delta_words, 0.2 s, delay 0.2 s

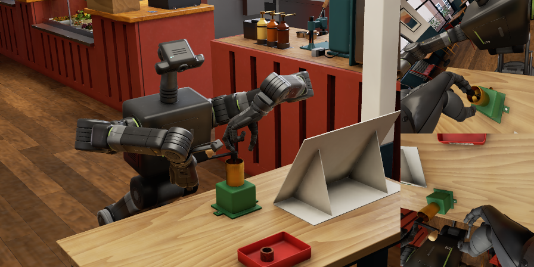R -64 687 1681, 3 18 98, 6 98 -18, 44, tips 15 17 124, 24 77 126, 6 77 125, -10 40 66, -22 39 60. L 92 685 1823, -1 100 0, 99 1 -15, 41, tips 15 -21 125, 24 -77 127, 6 -76 126, -10 -40 66, -21 -39 60. Base. Camera 1736, -2 33 94, 100 6 0

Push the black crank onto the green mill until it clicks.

R left 2 up 2 away 1 tipaway 0 open 29t500486500i500514500m500514500r500500500l501500500 L right 43 up 41 away 39 tipright 1 open 33t500518500i499485499m500484499r500500500l501500499 B500500500
